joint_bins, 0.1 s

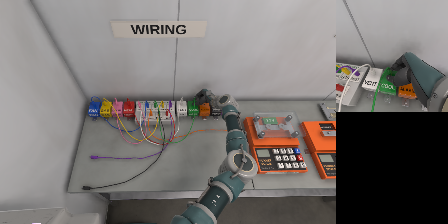R joints 67 47 -76 42 127 -42 -11, 719 -340 73, 8 61 -79, 99 -13 0, 2, tips 15 35 124, 16 59 126, 6 45 63, -10 43 56, -22 42 51. Torso joints 687. Base. Camera 114 -176 910, 54 -2 -84, -2 -100 1

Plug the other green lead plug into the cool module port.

128 127 128 127 128 128 127 0 128 128 128 128 128 128 128 128 128 128 128 128 128 128 128 128 128 128 128
